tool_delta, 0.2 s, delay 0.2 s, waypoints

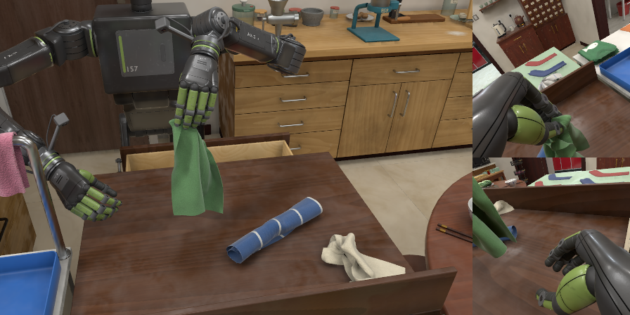R -273 611 765, 73 65 24, 38 -9 -92, 34, tips 15 23 124, 21 71 125, 4 72 126, -13 72 121, -27 74 109. L -107 412 775, -25 93 -27, -6 26 96, 0, tips 15 -36 126, 21 -51 126, 3 -50 127, -13 -47 122, -27 -49 109. Base. Camera 1496, 1 54 84, 100 -1 0

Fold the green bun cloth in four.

R503504501500500500497t500503499i500500500m500498499r500498500l499498500 L500500500501500500500t502483495i499507498m501507497r500500500l500500500 B500500500
